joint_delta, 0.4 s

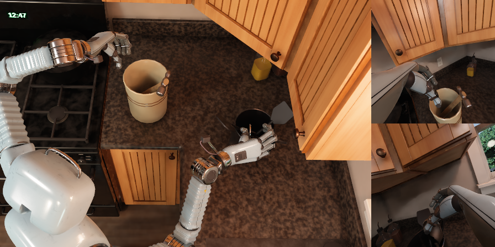R joints 40 14 -5 105 -16 -63 87, 699 -158 286, 72 53 -44, 67 -70 25, 58, tips 16 52 128, 25 126 127, 6 126 127, -11 127 122, -28 130 106. L joints 72 91 -25 114 -103 88 -100, 511 287 433, 19 -37 -91, -89 -46 0, 45, tips 16 -58 127, 25 -120 127, 6 -120 128, -11 -120 122, -28 -124 106. Torso joints 456. Camera 38 -426 1413, 39 34 -86, 70 -71 4

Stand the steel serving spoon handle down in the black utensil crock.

R486544529647567375459501t500499500i500501500m500501500r500501500l500501500 L500500500500500500500499t500501500i500500500r500501500l500500500
